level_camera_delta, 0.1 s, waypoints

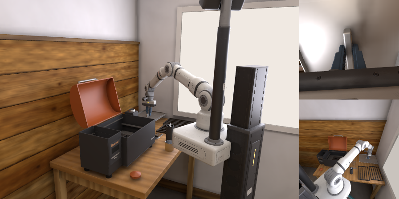R 1 556 1787, -2 100 -4, -91 0 42, 14. Base. Camera 631, 0 23 97, 100 -2 0

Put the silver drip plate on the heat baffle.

R501472472495498503486 B499500500
